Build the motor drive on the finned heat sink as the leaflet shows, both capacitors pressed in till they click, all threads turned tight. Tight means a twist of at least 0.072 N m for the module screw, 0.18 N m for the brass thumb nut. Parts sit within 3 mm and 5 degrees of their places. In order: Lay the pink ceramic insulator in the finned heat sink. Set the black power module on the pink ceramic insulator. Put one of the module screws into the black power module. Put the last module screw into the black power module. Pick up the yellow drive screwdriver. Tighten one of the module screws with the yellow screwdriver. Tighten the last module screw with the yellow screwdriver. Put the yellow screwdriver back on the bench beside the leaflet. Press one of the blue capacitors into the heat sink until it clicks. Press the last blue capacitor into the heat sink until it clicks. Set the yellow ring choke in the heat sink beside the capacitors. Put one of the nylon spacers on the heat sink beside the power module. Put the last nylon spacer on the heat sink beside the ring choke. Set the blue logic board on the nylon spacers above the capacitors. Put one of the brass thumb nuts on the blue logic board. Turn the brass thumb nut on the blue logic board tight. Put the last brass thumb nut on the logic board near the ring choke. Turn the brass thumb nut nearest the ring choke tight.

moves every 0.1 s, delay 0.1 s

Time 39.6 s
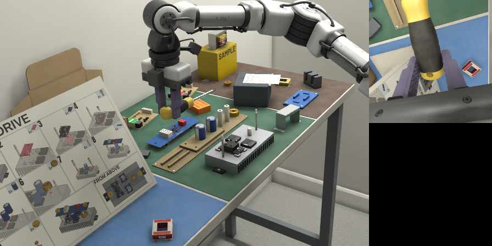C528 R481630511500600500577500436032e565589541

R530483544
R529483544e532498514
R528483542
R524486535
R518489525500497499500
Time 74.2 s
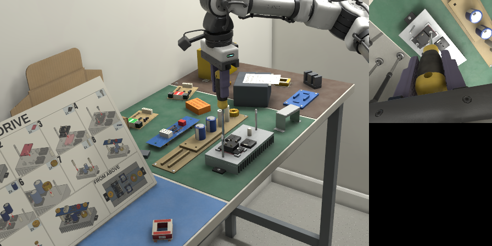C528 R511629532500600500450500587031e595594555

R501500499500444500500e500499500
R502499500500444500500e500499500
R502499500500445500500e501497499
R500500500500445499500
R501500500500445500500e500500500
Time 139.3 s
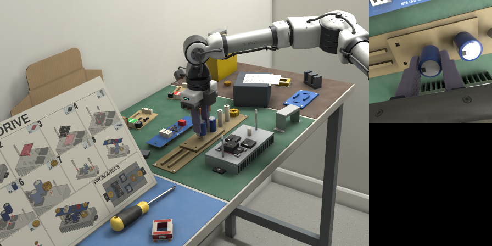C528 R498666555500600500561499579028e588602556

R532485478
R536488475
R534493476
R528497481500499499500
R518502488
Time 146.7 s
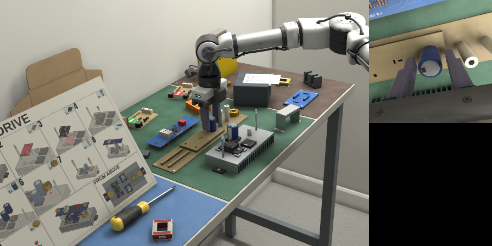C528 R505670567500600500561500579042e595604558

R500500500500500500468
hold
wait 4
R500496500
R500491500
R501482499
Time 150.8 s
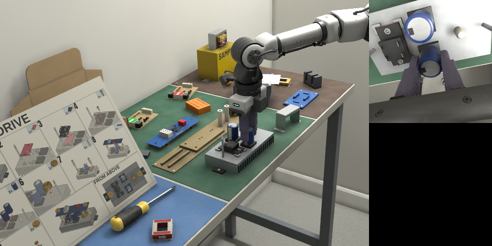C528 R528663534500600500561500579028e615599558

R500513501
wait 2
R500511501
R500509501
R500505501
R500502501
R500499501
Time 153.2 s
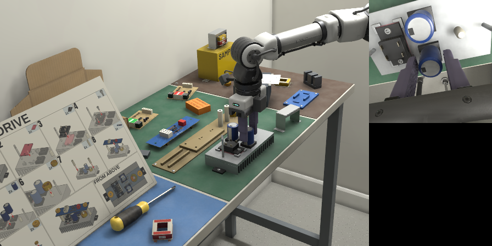C528 R528662534500600500561500579037e615598558

R500484500
R500478501
R499473504501502500500
R499475511500506500503
R498483523500512500500
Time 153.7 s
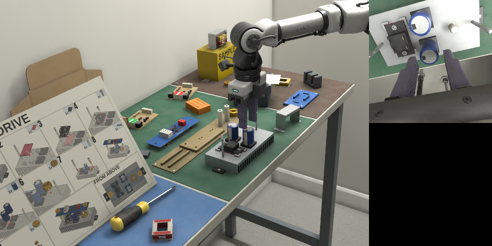C528 R528652536500600501562500578037e616594557

R497493536500518500504
R496502545500523500500
R496506550500525500500
R495507551500526500500
R495507551501526500505
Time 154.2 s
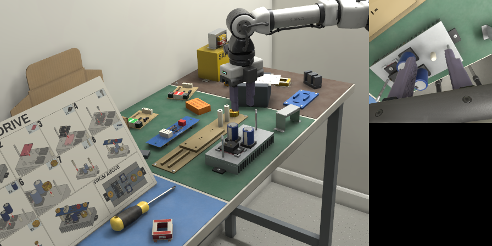C528 R526651556500600500586500551041e617592556

R496508550501526500500
R496508550501526501500
R495507551501525501500
R496508549501524500504
R496513541500521500500
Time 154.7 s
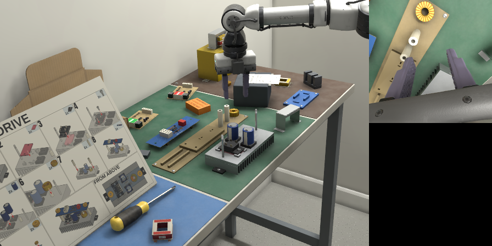C528 R524655582500600500600500507050e612595557

R497520531500516500500
R498527518501509500500
R499528508
R500523502
R500514500500500501500
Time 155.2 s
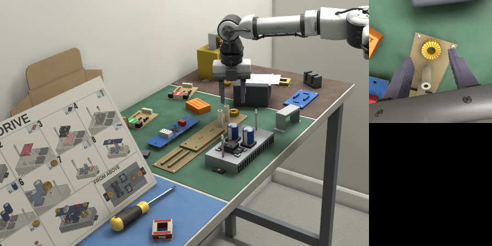C528 R523666593501600500599499488050e606601559

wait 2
R500500500
hold
R500501500
R500502500
R501505500
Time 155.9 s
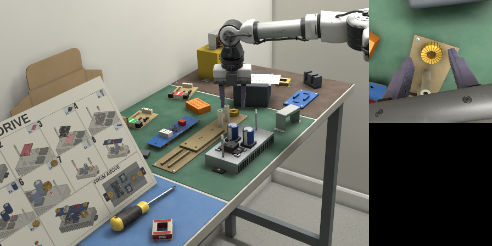C528 R523669593500600500599500487050e607603559

R501508500
R501511500
R500511500
R500510500500500499500
R500507500
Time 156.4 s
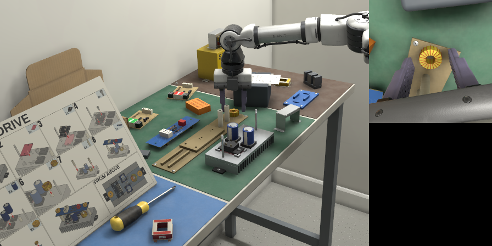C528 R524673593500600500599500487050e607605560

R500504500
hold
R500500500500500500479
hold
hold
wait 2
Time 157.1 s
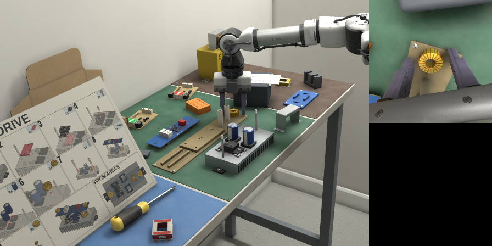C528 R524675593501600500599499488050e607606560

hold
hold
hold
R500496500
R500490500
R500478500
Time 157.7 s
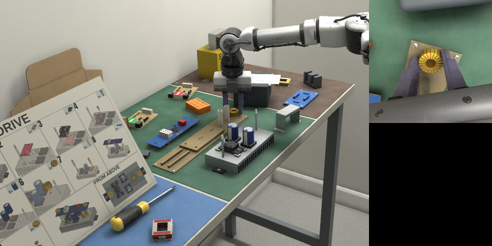C528 R524675593501600500599499488032e607606560

R501469497
R502466488
R503469477e511484496
R505476464
R507482454
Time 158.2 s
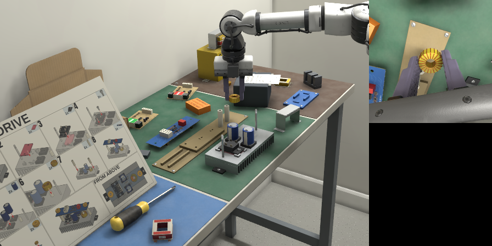C528 R524661589500600500599500488032e609598558

R507485448
R507486446e515497498
R508486447e513501499
R508488449e510497498
R507493454e506495498
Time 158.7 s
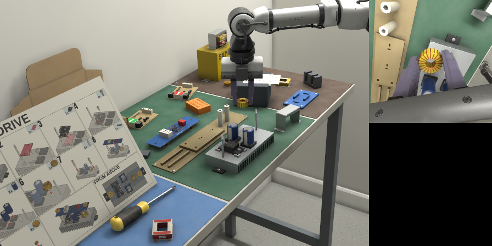C528 R528651561500600501599500488032e618594556

R505501461499500499500e502511504
R503515475e500520507
R502525488
R501524496
R500517499
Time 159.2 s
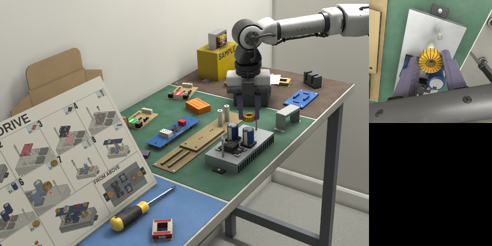C528 R530657547501600500599499487032e619598558

R500509500
hold
hold
hold
R500501500
R500503500
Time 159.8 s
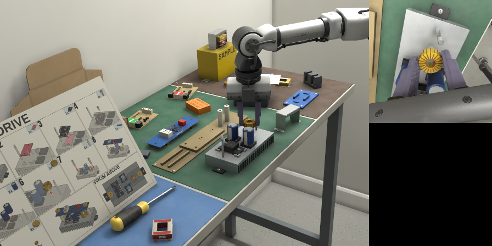C528 R530660547501600500599499487032e619600558

R500505500
R500507500
R500508500
R500507500
R500505500500500501500
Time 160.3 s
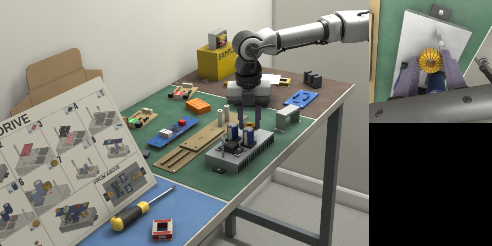C528 R530663547501600500599499487032e619601559

R499503500
hold
R500500500
hold
R500500500
hold
R500502500
R500505500
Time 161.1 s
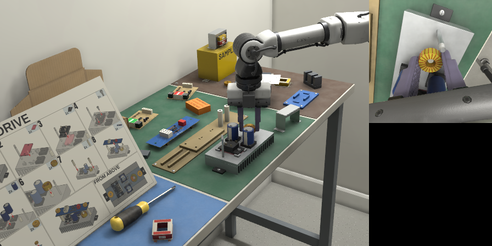C528 R530664547500600500599500487031e620602559

R500507500
R500508500
R500506500
R500504499
hold
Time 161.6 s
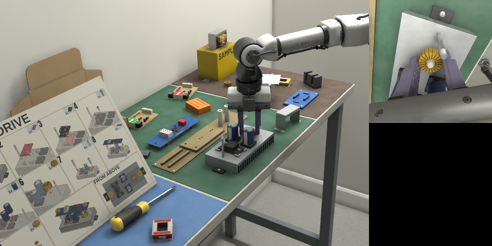C528 R530667547500600500599500487031e619603559

R500502500
R500502500
hold
R500500500
hold
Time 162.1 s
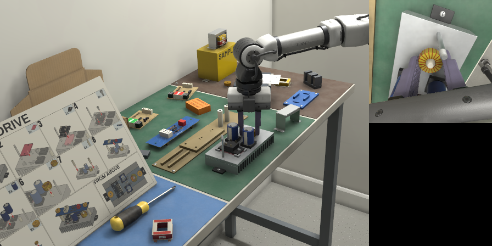C528 R530668547500600500599500487031e620603559

hold
hold
R500500500500500500510
hold
hold
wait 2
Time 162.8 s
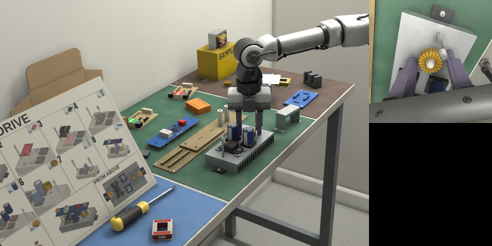C528 R530668547500600500599500487041e620603559

R500498500
R500495500
R499485500
R500474500
R500464500501499500500
R499461501501498500497
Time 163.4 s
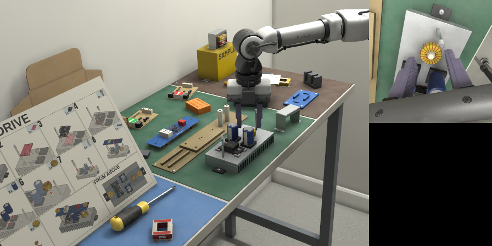C528 R530660547500600500599500487041e620600558

R495469508504495501500
R491482515508490502500
R488497522512484503500
R485506527515481504494
R483512530516479505500
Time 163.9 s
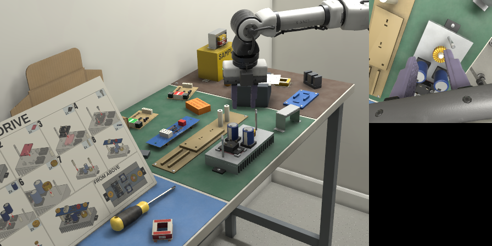C528 R527649553497599511600503502038e619594556

R482513530517479505497
R482512530517478505500
R482511530517478505497
R482511529516479505500
R483511527516481505500
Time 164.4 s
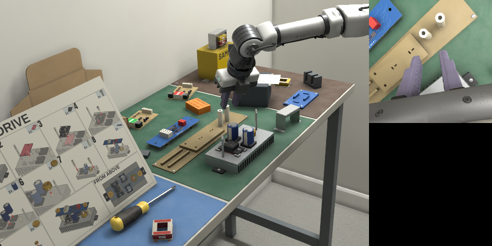C528 R518655568480592535592505540026e619597557

R486509521513485504500
R491506514509489503500
R495502507504494501500
hold
R499500500
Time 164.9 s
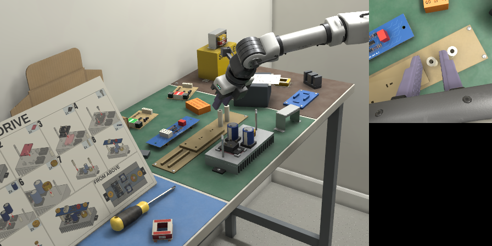C528 R512659578466583545579500561026e622601558

hold
hold
R500502500
R500505500
R499509500500500501500
R499513500
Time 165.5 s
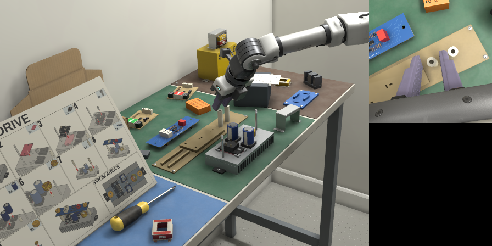C528 R512660578466583545579500561026e621601558

R500514500
R500513500
R500510500
R500507500
hold
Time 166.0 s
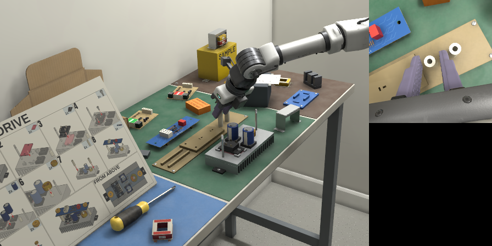C528 R512666578465582545579500561026e621605559

hold
R500500500500500500483
hold
hold
hold
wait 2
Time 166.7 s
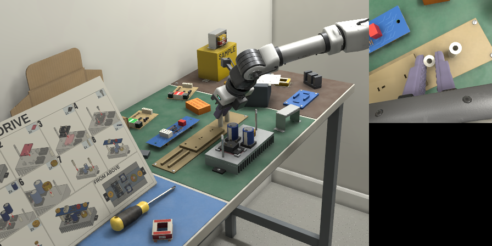C528 R512667578465582545579500561014e621605559

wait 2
R500497500
R500493500
R500486500
R500480499
R500475493
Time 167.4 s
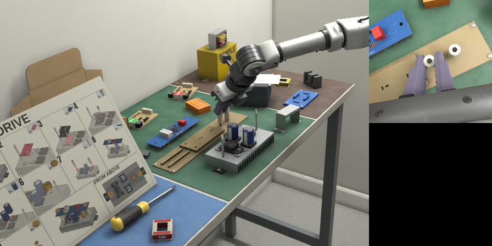C528 R512663578465582545579500561013e621604559

R499473484
R499477471
R499480459
R498484451
R498485448e484494499
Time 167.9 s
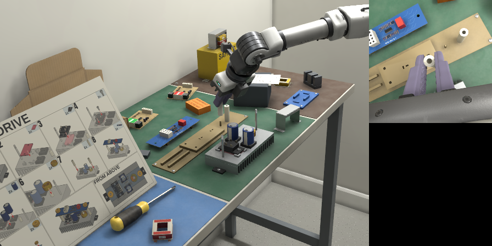C528 R511652567465582545579501561013e620596557

R499486448e481503502
R499485447e478498500
R498485448e475492498
R498486448e469501500
R499489453e468504499
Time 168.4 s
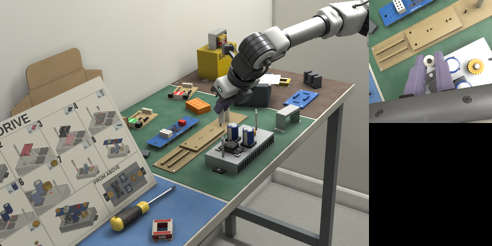C528 R510643537465582545579501561013e610593557

R499494460
R499498473
R499502485
R500503494
hold
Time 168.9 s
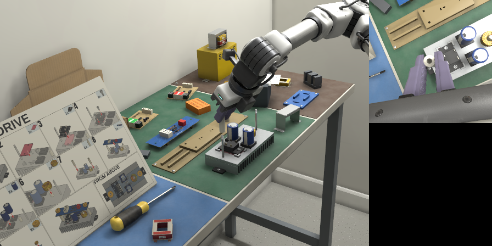C528 R510641522465582545579501561013e598593555

hold
hold
R499501500
R499503500
R499505500
R500507500
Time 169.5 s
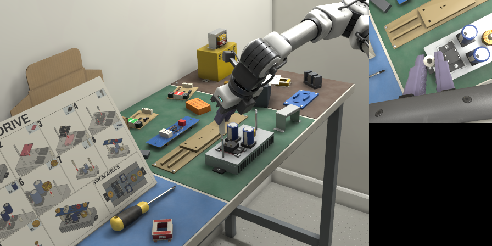C528 R510642522465582545579501561013e598593555

R500507500
R500507500
R500505500
R500503500
hold
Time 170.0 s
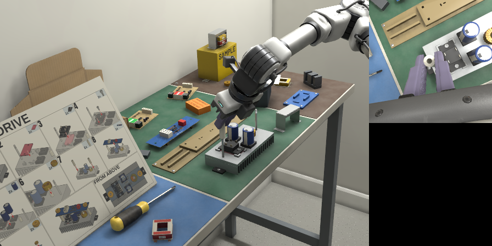C528 R510645522465582545579501561013e597594556

hold
hold
R500504500
R500508500
R500514500
R500519500
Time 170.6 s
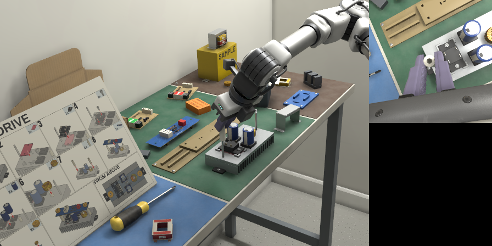C528 R510647522465582545579501561013e597595556

R500521500
R500521500
R500518500
R500514500
R501509500
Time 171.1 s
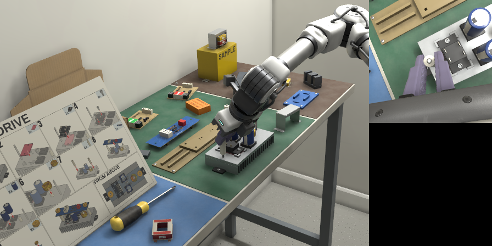C528 R510658522465582545579501561013e596599557

R500505501
R500503501
R500501500
hold
hold
R500500500500500500510
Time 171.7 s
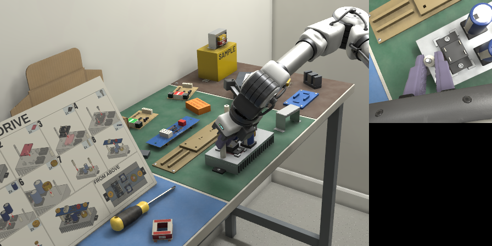C528 R510660522465582545579501561013e595600557

R500500500500500500509
hold
hold
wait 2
R500498500
R500496500
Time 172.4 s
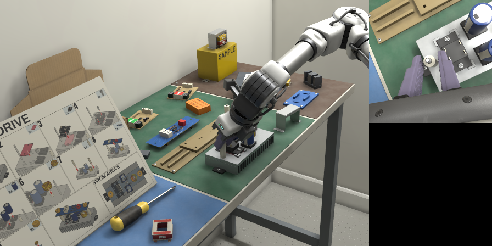C528 R510660522465582545579501561022e595600557

R500491500
R500484500
R500477502
R500474504
R501477512
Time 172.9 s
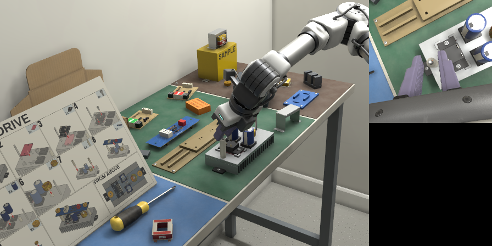C528 R510652522465582545579501561022e596598557

R503485523
R504496536
R505506545
R505511550
R506512551
